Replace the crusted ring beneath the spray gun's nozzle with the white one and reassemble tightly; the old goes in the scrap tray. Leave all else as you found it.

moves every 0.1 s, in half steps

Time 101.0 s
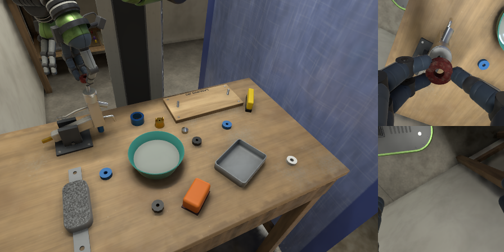C544 R394613439500598482503482402126t500425646i512574647m488574647e391531514 L441587381500600500575500433019t500518644i512482646m488483646e490548450

L508478501500496500500
L518456498500492500500
L545438491500486500500
L572434484500482500500
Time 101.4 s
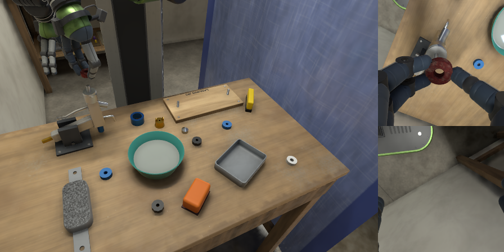C544 R394613439501598482503482402126t500425646i512574647m488574647e391531514 L442583380500600500576500436019t500518644i512482646m488483646e490548449

L599444479500478500500
L615458476500478500500
L626472473500476498500
L630482474500476498500
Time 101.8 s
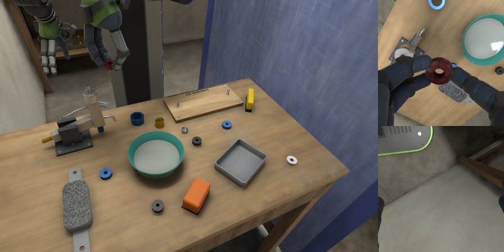C544 R394613439501598482503482402126t500425646i512574647m488574647e391531514 L462573376499600500585501447019t500518644i512482646m488483646e495548450

L630490474500476498500t500472486i500524489
L630494472500478498500
L630498472500478498500
L630498472500476498500
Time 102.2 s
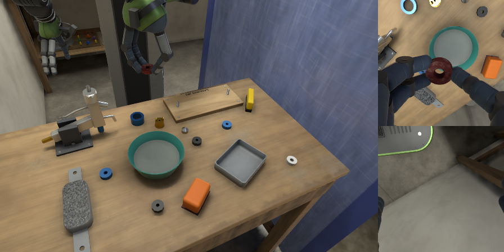C544 R394613439501598482503482402126t500425646i512574647m488574647e391531514 L485572371500600501591501460019t500518644i512482646m488483646e500549451

L628500472498476500500
L628500472498476500500
L628500472498476498500
L630504472500476498500
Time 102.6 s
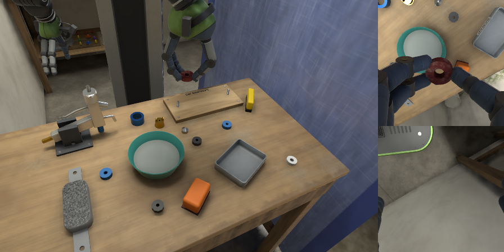C544 R394613439500598482503482402126t500425646i512574647m488574647e391531514 L507572366499600500596501474019t500518644i512482646m488483646e502549449

L628514474500478498500
L624528473500478498500
L615548474498476498500
L605568477498476498500
